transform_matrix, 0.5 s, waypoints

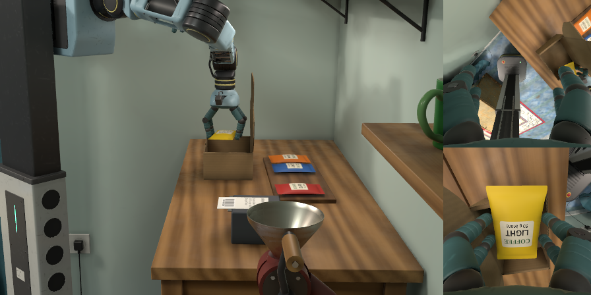R 333 -353 134, 0 0 -100, -52 86 0, 68, tips 19 -42 131, 19 42 132, -19 42 132, -19 -42 132. L 469 -75 421, 0 0 -100, 0 -100 0, 112, tips 19 66 131, 19 -66 131, -19 -66 131, -19 66 131. Base. Camera -913 -1518 524, 70 67 -25, 69 -73 0
right matrix: -0.856 -0.517 -0.003 0.333 -0.517 0.856 0.000 -0.353 0.003 0.002 -1.000 0.134; gripper: 0.068; thumb: 0.019 -0.042 0.131; index: 0.019 0.042 0.132; middle: -0.019 0.042 0.132; ring: -0.019 -0.042 0.132
left matrix: 1.000 0.000 -0.001 0.469 0.000 -1.000 0.002 -0.075 -0.001 -0.002 -1.000 0.421; gripper: 0.112; thumb: 0.019 0.066 0.131; index: 0.019 -0.066 0.131; middle: -0.019 -0.066 0.131; ring: -0.019 0.066 0.131
base: 0.000 0.000 0.000

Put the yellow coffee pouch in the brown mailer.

right matrix: -0.742 -0.670 -0.004 0.389 -0.670 0.742 -0.002 -0.305 0.004 0.001 -1.000 0.137; gripper: 0.053; thumb: 0.019 -0.038 0.131; index: 0.019 0.034 0.132; middle: -0.019 0.034 0.132; ring: -0.019 -0.033 0.131
left matrix: 1.000 0.000 -0.001 0.470 0.000 -1.000 0.001 -0.075 -0.001 -0.001 -1.000 0.421
